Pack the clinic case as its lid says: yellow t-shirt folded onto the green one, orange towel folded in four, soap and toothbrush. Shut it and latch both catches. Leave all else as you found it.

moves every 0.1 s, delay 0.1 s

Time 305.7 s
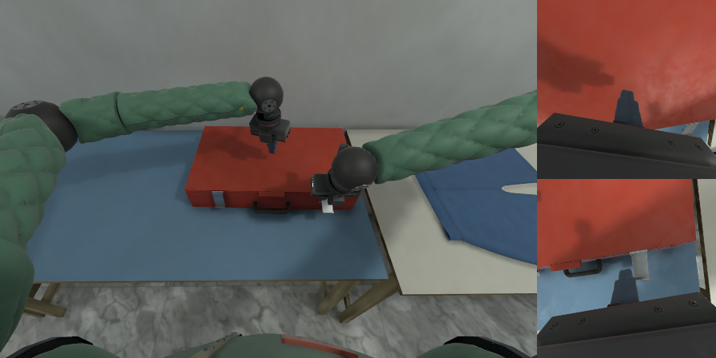C551 R542641345492594535600507504000e662542321 L508637390509599511592496461000e382581348 E500550

R509506496500500500500 L513511506499502501500
R507505497 L510510505499502501500
R505505497 L507509504
R504504497 L506507502500501500500
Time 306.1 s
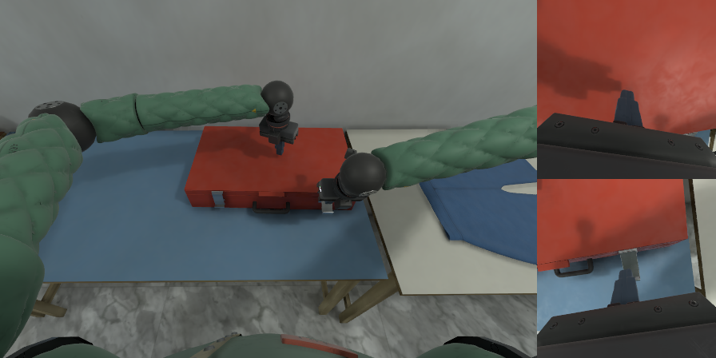C551 R546644344492594534600507504000e665544317 L512642392507599509591497458000e388583350 E500550

R503503497 L505505501
R501502498 L503503500
R500501499 L502502499500500501500
R499500499
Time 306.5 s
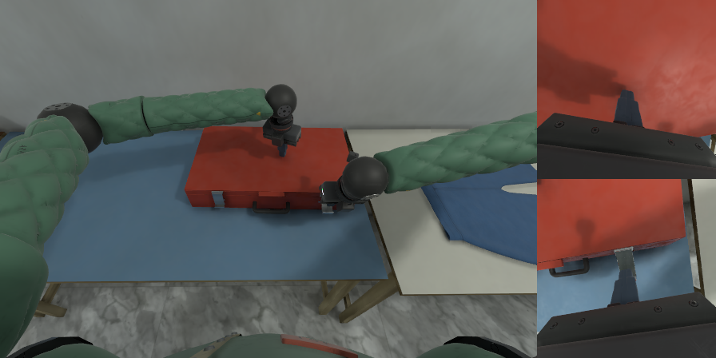C551 R547645343492594534600507504000e666545316 L514645393507599508591497458000e390585351 E500550

L499499500
hold
hold
hold
hold
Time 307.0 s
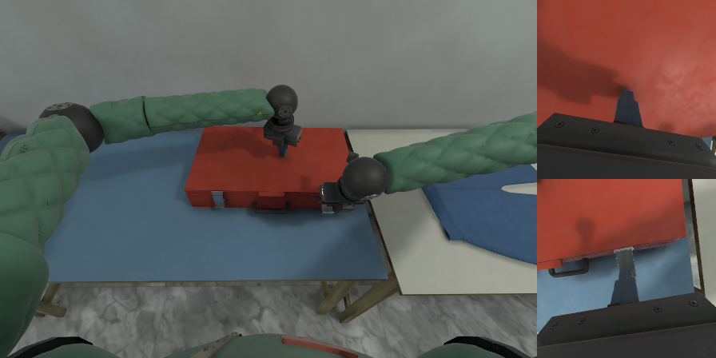C551 R547645343492594534600507504000e666545316 L514645393506599508591498458000e390585351 E500550

hold
R497499500 L498499499
hold
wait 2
L499499499
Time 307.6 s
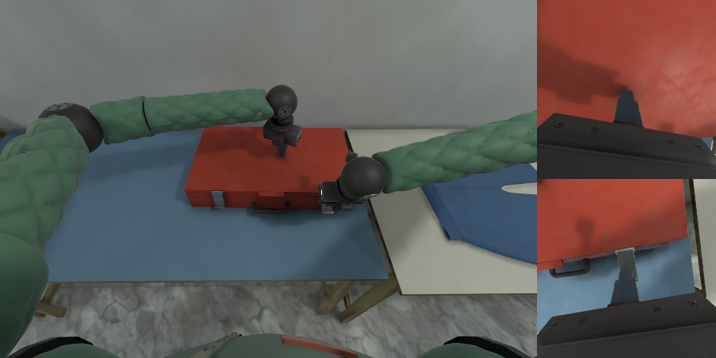C551 R546645343492594534600507504000e666545317 L514645393507599508591498458000e390585351 E500550

L500504499
L500508500
L500510500
L500510500
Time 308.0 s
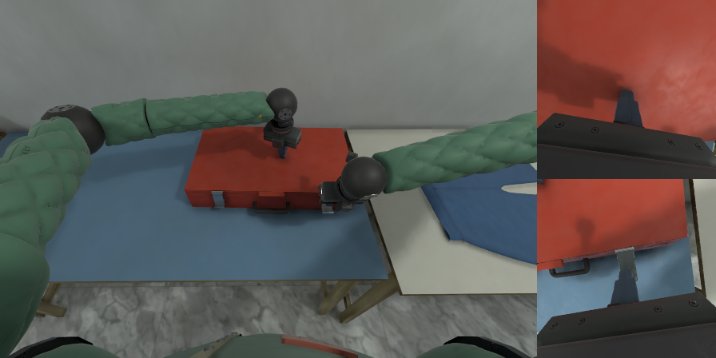C551 R546645343492594534600507504000e666545317 L514648394506599508591498458000e390586351 E500550

L500512499
L500513499
hold
hold
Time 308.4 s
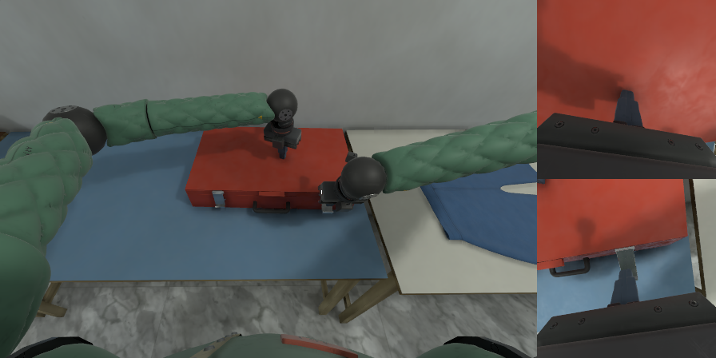C551 R546646344492593535600507504000e666545318 L515648395506599508591498458000e391586352 E500550

L500512499
hold
hold
L500511499
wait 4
R499501499500500501500
R499504499
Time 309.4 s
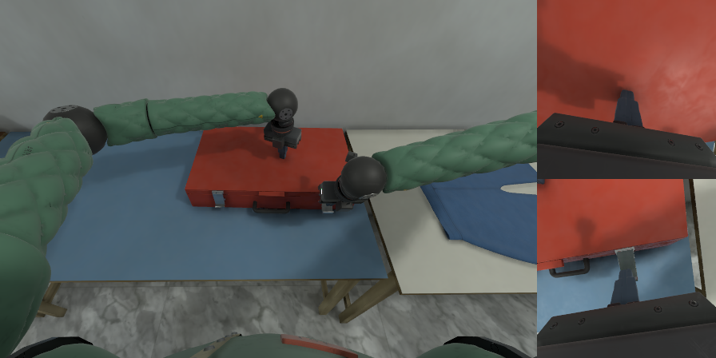C551 R546646344492593535600507504000e666546318 L515648394506600508591498458000e391586352 E500550

R499505499
R499504499501500500500
R499504500
R499504500
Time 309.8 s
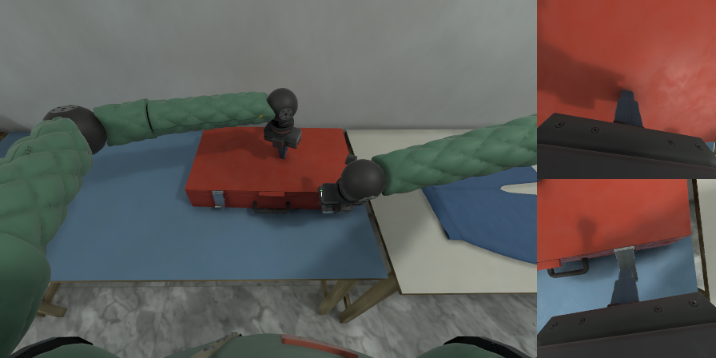C551 R546648344491593535600508504000e666548318 L515648394506600508591498458000e391586352 E500550

R499504501
R499505501e500507501
R499505501e502511499
R500505500e501512499
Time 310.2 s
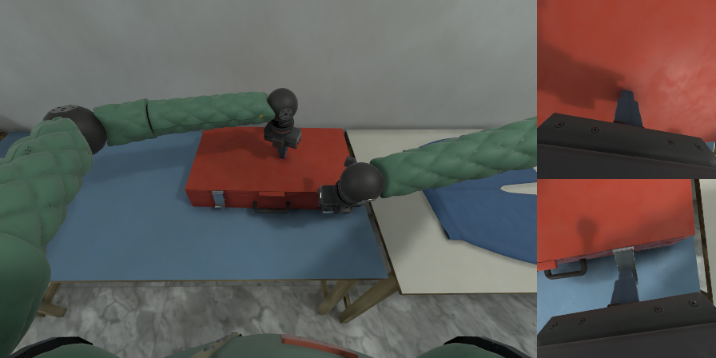C551 R546650345491593535600508504000e667551318 L515647394506600508591498458000e391586352 E500550

R500504500e500510499
R499504499e500508500 Le502508498
R499505499
R499504500
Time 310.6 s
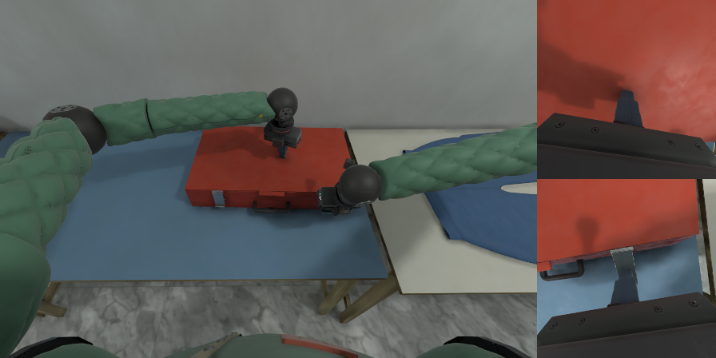C551 R547653345491593535600508504000e667554317 L515647394506600508591498458000e391586352 E500550

R499505500
R499504501
R499504501
R499504501
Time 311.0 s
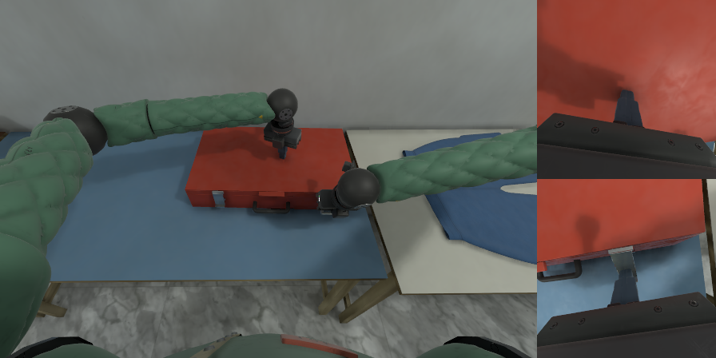C551 R546655346491593535600508504000e667556318 L515648394506600508591498458000e391587352 E500550

R499504501
R499504502
R499505502
R500504502
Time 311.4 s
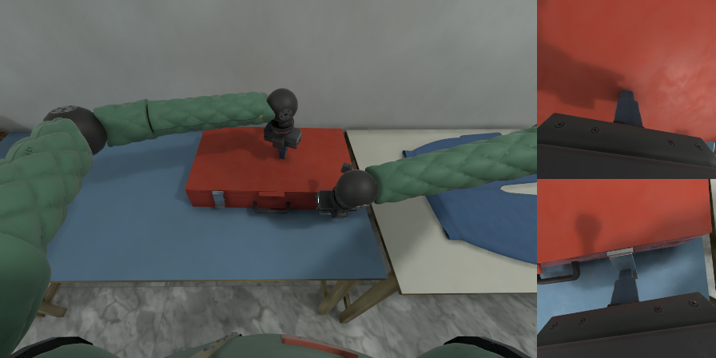C551 R546658347491593535600508504000e666558318 L515648394506600508591498458000e391587352 E500550

R500504502
R499504502e497500504
R499504502e497500504
R499503504e496501504
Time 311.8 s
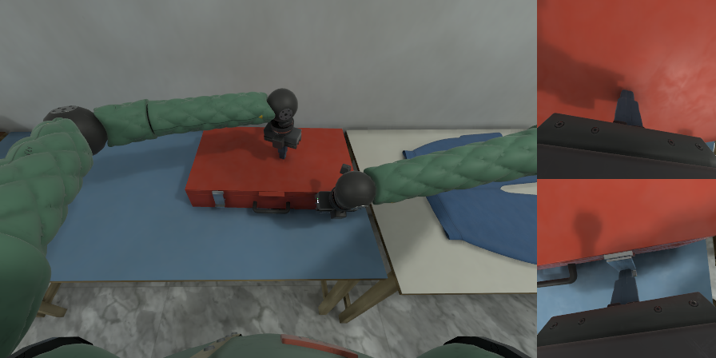C551 R546660348491593535600508504000e665558319 L515648394506600508591498458000e391587352 E500550

R499502504
R499501503
R499501503
R499501503
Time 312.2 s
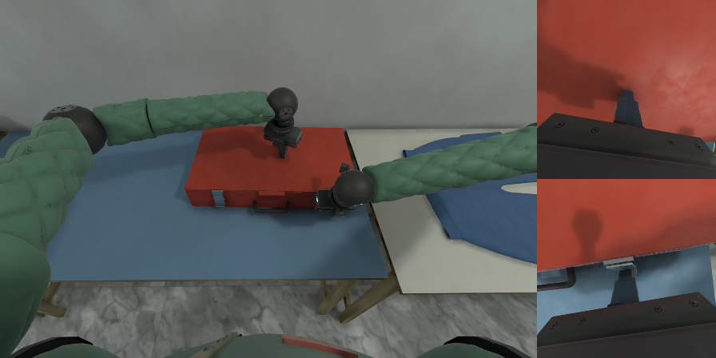C551 R546661349491593535600508504000e665558319 L515647394506600508591498458000e391586352 E500550

R499500502
R499500502
hold
R499500503
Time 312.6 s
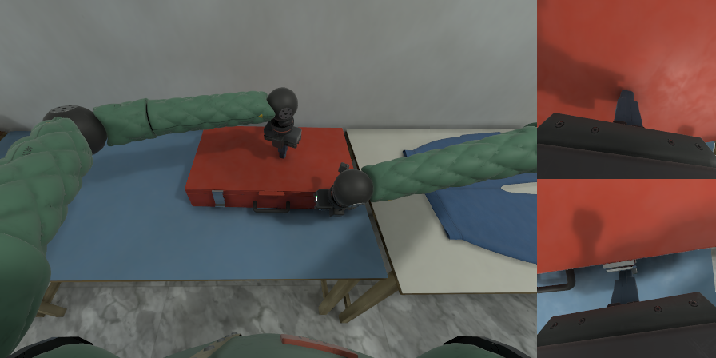C551 R546661350491593535600508504000e665558320 L515647395506600508591498458000e391586352 E500550

R499500505
hold
R500499505
R500499505
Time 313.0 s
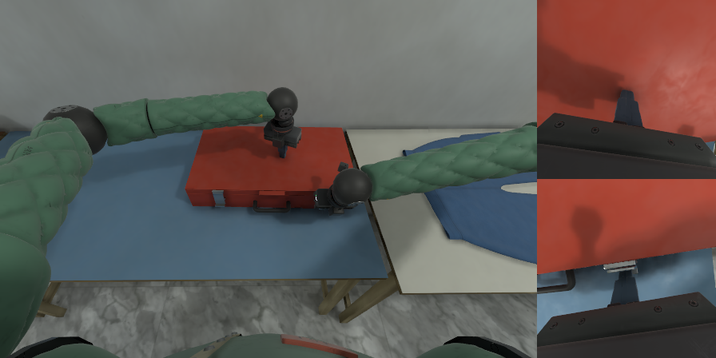C551 R546662351491594534600508504000e665558320 L515647395506599508591498458000e391586352 E500550

R500499506
R499499507
L500512497
hold
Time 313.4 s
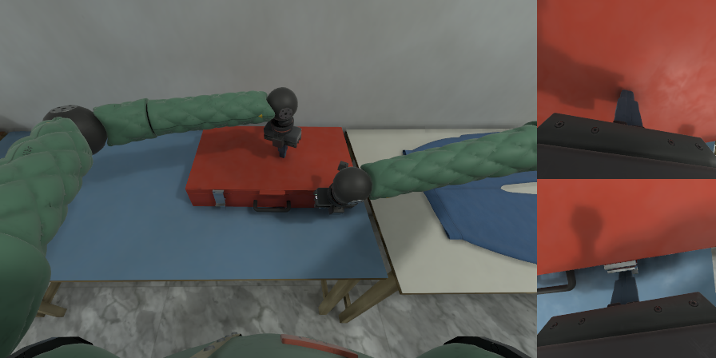C551 R546662352491594534600508504000e664558320 L515647396506599509591498458000e391586352 E500550

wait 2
R500500505
R500501506
R499501506
R499501507
R499501507
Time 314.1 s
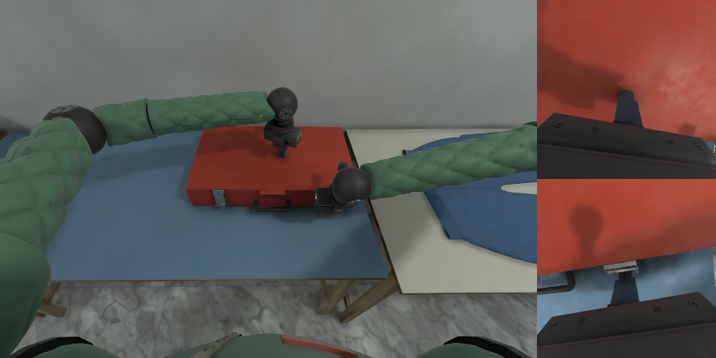C551 R546662352491594534600508504000e664558320 L515647396506599509591498458000e391586352 E500550

R499501507
R500501507
R500502508e497498504
Re496500504
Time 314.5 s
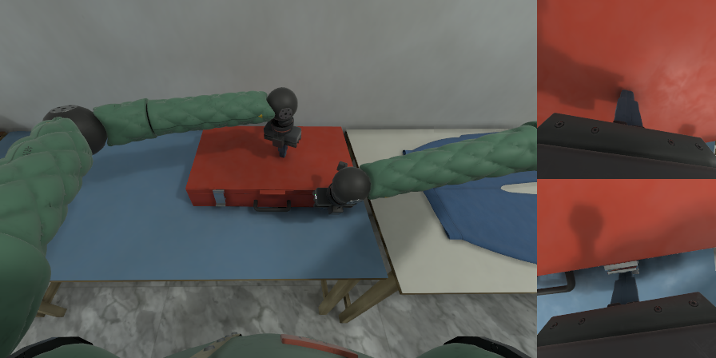C551 R546663352491594533600508504000e664558321 L515647396506599510591498458000e391586352 E500550

R500502509 L500513495
R500503509502501500500 L500514494
hold
L500513494
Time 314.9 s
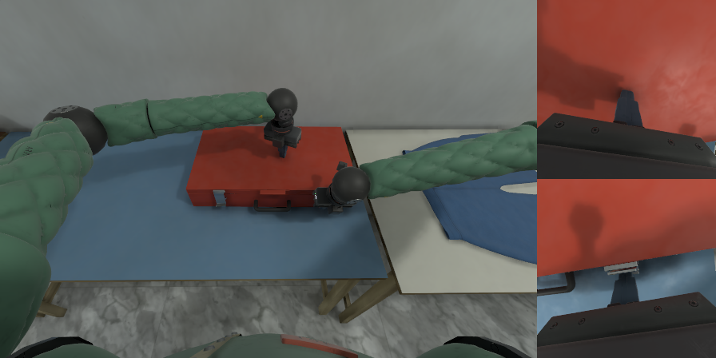C551 R546663353491594533600508504000e664558321 L515648396506599510591498458000e391587352 E500550

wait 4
R500501505
R500501504
R500500503
R500498501
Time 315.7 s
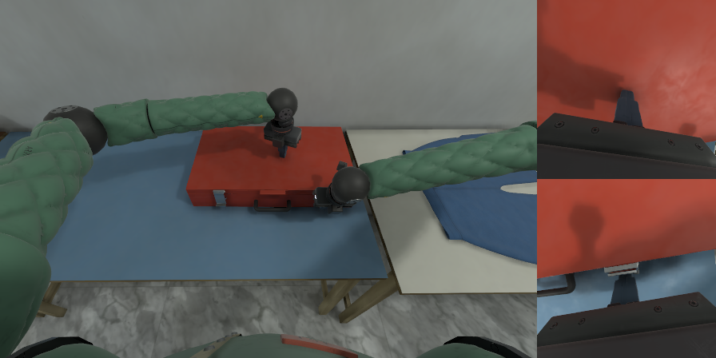C551 R546663353491594534600508504000e664559321 L515648396506599510591498458000e391586352 E500550

R499496499 L499512494
R499494497
R499492495 L499511494
R499491494 L499510494
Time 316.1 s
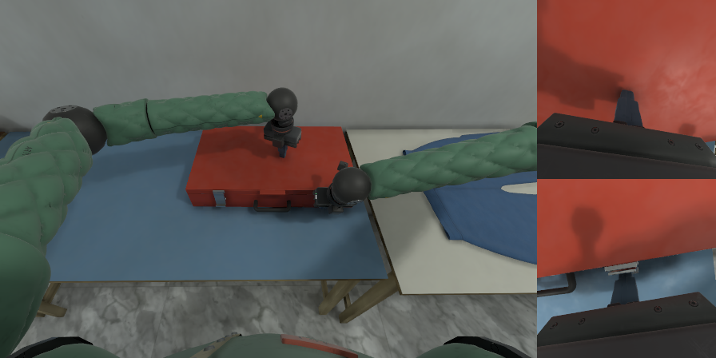C551 R546662352491593535600508503000e665558319 L515647395506599509591498458000e391586351 E500550

R499489494e501493500 L499508494
R500488495500500499500e498491502 L499506494
R500485495 L498501494
R501483495499499499500 L497496495
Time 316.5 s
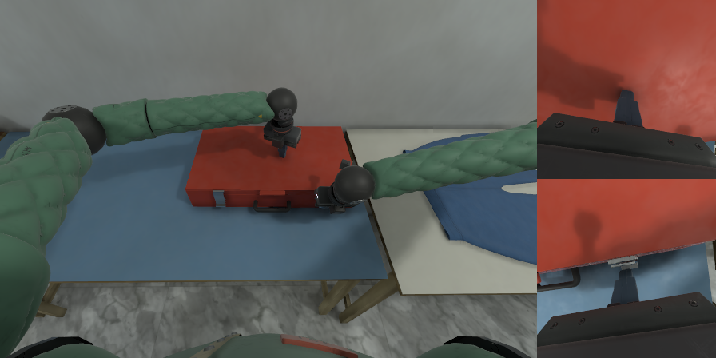C551 R546657349492593535600508504000e665555318 L514647395506599509591498458000e390586351 E500550

R502481495498499498500 L496490496
R502481496498499498500 L495485498
R502481497498499498500e501486499 L494485499
R503481498498499499510e500484498 L493486499500500500510
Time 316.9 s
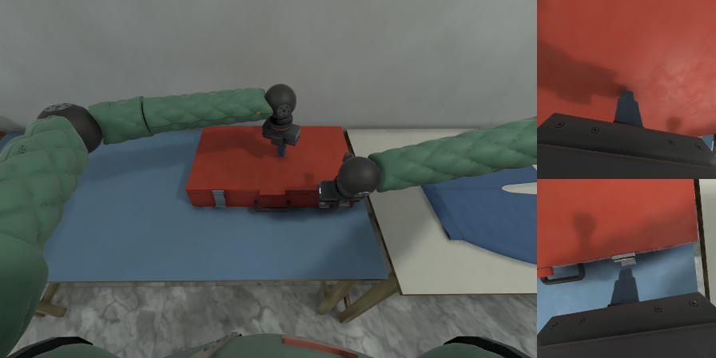C551 R548649348493594532600506505000e667549316 L513643394507599509591498458000e389584350 E500550

R505480500498499499507 L490485497500500499507
R507480500497498498515 L485485495500501499515
R509480501497497498500 L478484492
R511479502497497498528 L473483489500500500524
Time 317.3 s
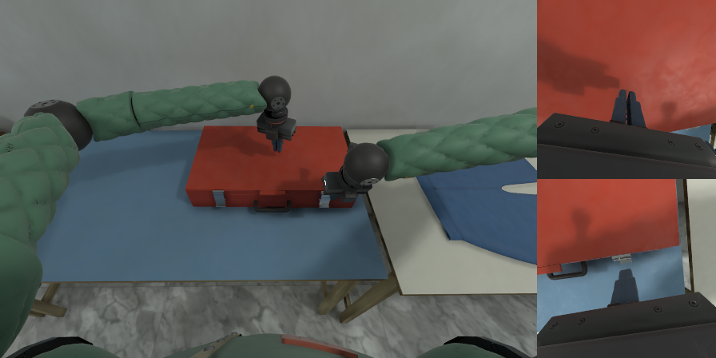C551 R550641348494596529600504507000e670543312 L508637392507599509590497457004e382581348 E500550

R513478503497496498500 L468483486499500500500
R515478504497496498535e508485486 L464483485499501500516
R517478505496495498500 L459483484499501500500
R517479505496495498514 L458483483499501500514
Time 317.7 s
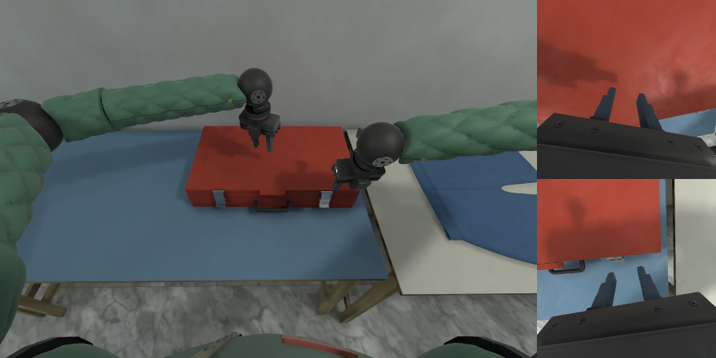C551 R557632350495597524599502513043e675537304 L493630387508599508590497456043e367577340 E500550

R517480505496495498500 L457484482499501500500e464488477
R518481506497495497510 L458485483499501500510e466489476
R517483506497495498500 L459486484499502500500e469493475
R517485505497495499509 L459488485499501500509e470493474
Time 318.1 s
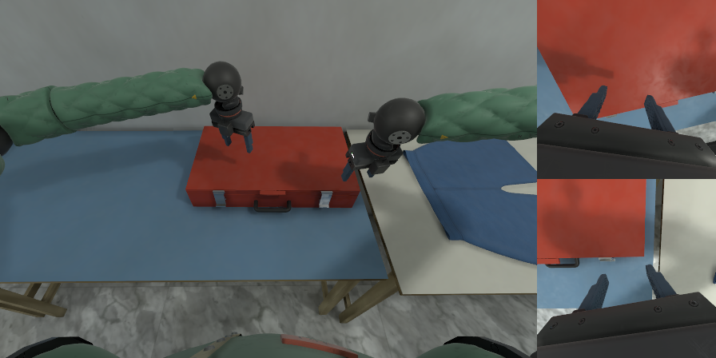C551 R565624353497598518598499521067e680534296 L475623380508599507589496455067e351572329 E500550

R517486505497495498500 L461489486498501501500
R517486505497495498508 L460489486498501501508
R516487506497495499500e502496494 L461490486499501501500
R517488506497495499508e502495494 L460491486499501501508
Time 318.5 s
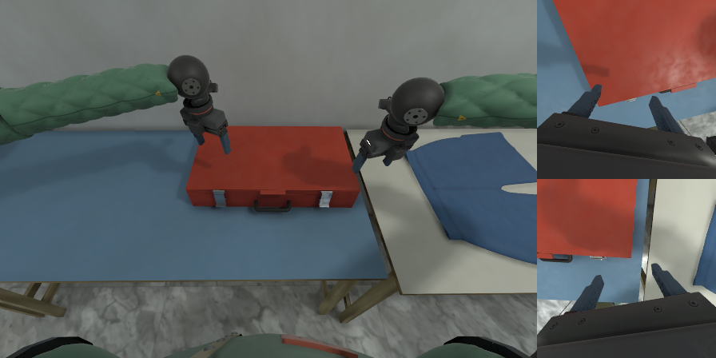C551 R573618356497599513596499529084e683533290 L458619374507600505588496453084e338568316 E500550

R518487506497495499500 L459490487498501502500
R518488506497495498507 L458491486498501502506
R518489506497495498500 L458492487499501502500
R517490506497495499504 L459493487498501502505
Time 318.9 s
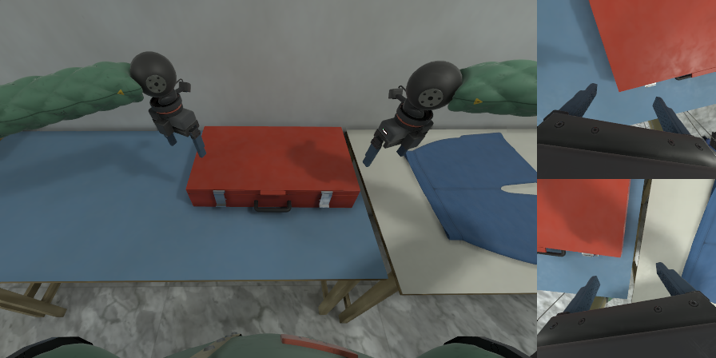C551 R580613359498600509594499535099e685532286 L442616369505600503588497452098e330565305 E500550

R517492506497495499500 L462493488498501502500
R516493506498496498504 L465494489499501502504
R514494505498497498500 L469495490499501501500
R512495504499497499500 L473496491499501501500e491494481
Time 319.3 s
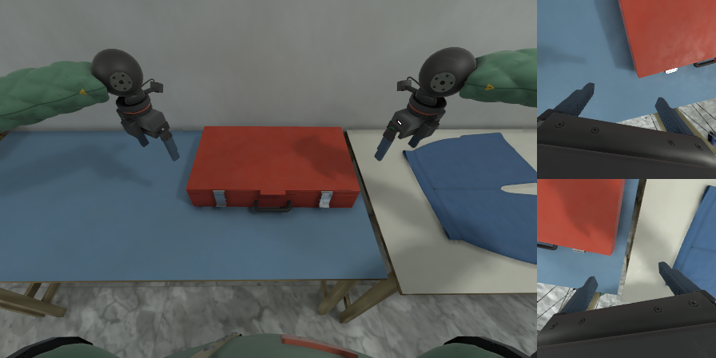C551 R589610362499600504590499543107e687533282 L424613364502600501587498451107e319562288 E500550

R510496503499497499500 L478497493e494494486
R508497502499498499503 L482497494499500501503
R506498501499498500500 L487498495499500501500
R504497501 L491498497
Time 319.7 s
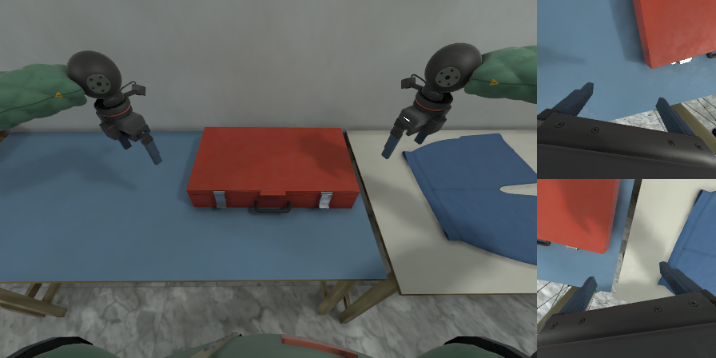C551 R593610364500600502589499546110e687533281 L415613361501600499587498450110e316561281 E500550

L495498498
hold
hold
hold
hold
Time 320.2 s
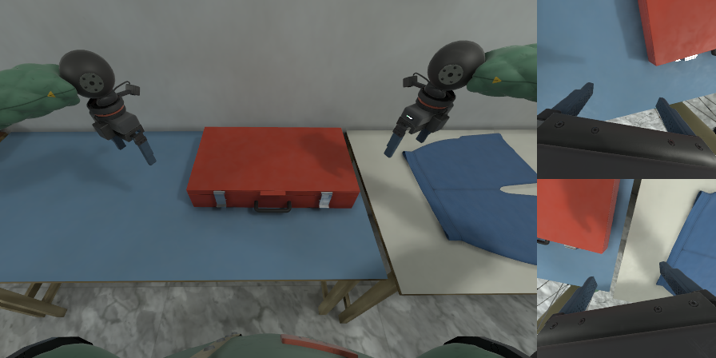C551 R593609364500600502588499547110e687533281 L413613361501600499587499450110e316560280 E500550

hold
L501499499
hold
hold
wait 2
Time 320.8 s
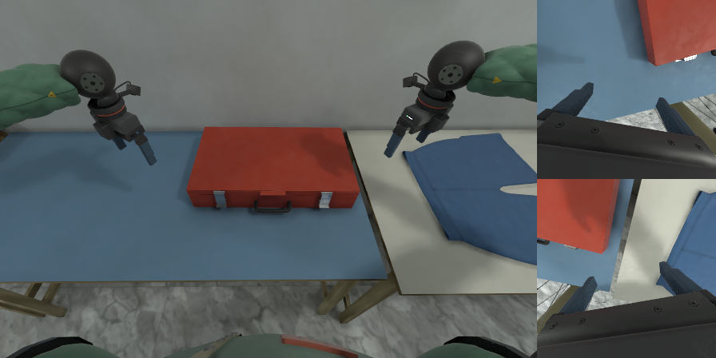C551 R593609364500600502588499547110e687533281 L414613361501600499587499450110e316560280 E500550

hold
hold
hold
hold
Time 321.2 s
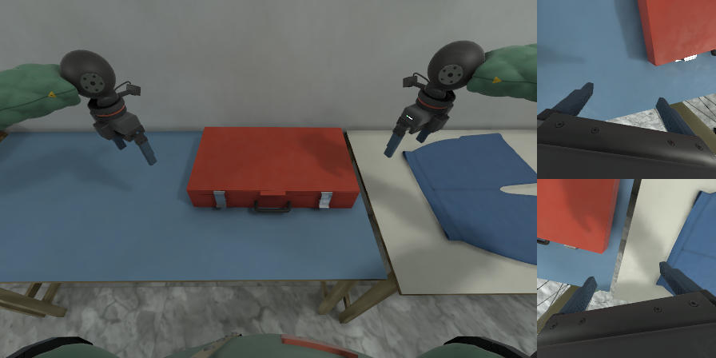C551 R593609364500600502588499547110e687533281 L414613361501600499587499450110e316560280 E500550

hold
hold
hold
hold
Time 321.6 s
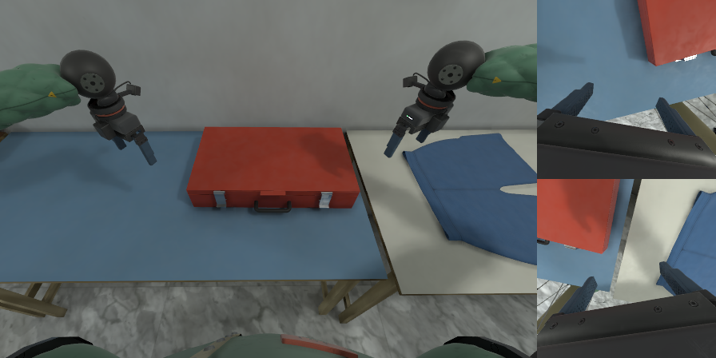C551 R593609364500600502588499547110e687533281 L414613361501600499587499450110e316560280 E500550

done
